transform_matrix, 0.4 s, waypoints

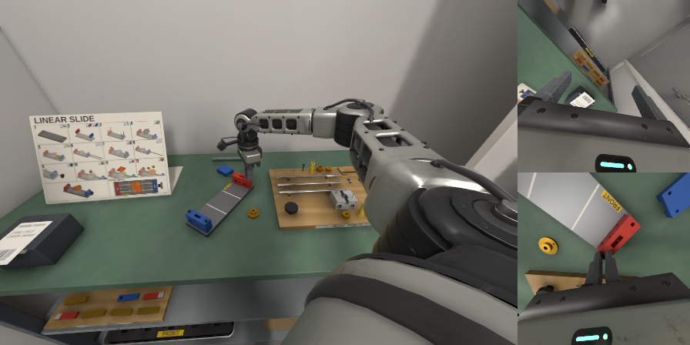R 501 -379 63, 0 1 -100, 93 -37 0, 7. L 420 262 301, 0 0 -100, 0 100 0, 110. Base. Head -43 36. Camera 104 -60 450, 59 -55 -59, -68 -73 0
right matrix: 0.367 0.930 0.004 0.501 0.930 -0.367 0.010 -0.379 0.010 0.000 -1.000 0.063; gripper: 0.007
left matrix: -1.000 -0.001 0.000 0.420 -0.001 1.000 0.000 0.262 0.000 0.000 -1.000 0.301; gripper: 0.110
base: 0.000 0.000 0.000
head: -0.749 0.628

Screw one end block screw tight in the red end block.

right matrix: 0.956 0.294 -0.002 0.500 0.294 -0.956 0.008 -0.379 0.000 -0.008 -1.000 0.063; gripper: 0.000
